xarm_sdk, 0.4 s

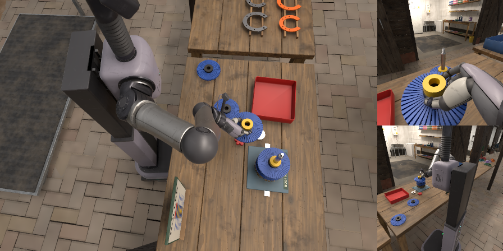R 448 -159 236, 66 34 -67, 46 -89 1, 26, tips 13 12 105, 13 63 105, 5 38 53, -9 36 47. Base. Camera 282 -510 1141, -6 38 -92, 100 -3 -8
arm.set_servo_cartesian([448.4, -158.5, 236.3, 179.4, -48.1, 27.7])
arm.set_gripper_position(275)
arm.move_thumb(13.2, 11.8, 104.7)
arm.move_index(12.5, 63.3, 105.4)
arm.move_middle(5.5, 37.6, 52.8)
arm.move_ring(-8.8, 36.0, 47.2)
base.move(0.0, 0.0, 0.0)

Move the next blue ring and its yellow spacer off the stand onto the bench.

arm.set_servo_cartesian([380.9, -130.4, 143.2, 180.3, -48.1, 32.1])
arm.set_gripper_position(123)
arm.move_thumb(14.2, 27.6, 102.4)
arm.move_index(14.1, 47.6, 102.3)
arm.move_middle(5.5, 37.8, 53.4)
arm.move_ring(-8.8, 35.3, 47.4)
base.move(0.0, -0.2, 0.0)
